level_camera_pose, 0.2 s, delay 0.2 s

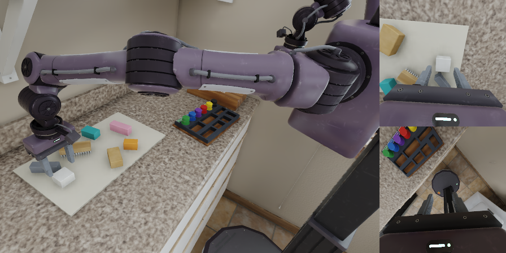R 362 286 723, 0 100 0, 95 0 31, 48. L -311 501 436, 0 100 0, -51 0 -86, 56. Base. Camera 577, 8 59 81, 99 -13 0
R591572431500600500595500531048 L422625359500600500449500414056 B500500500

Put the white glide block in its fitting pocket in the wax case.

L422630359500600500449500414056
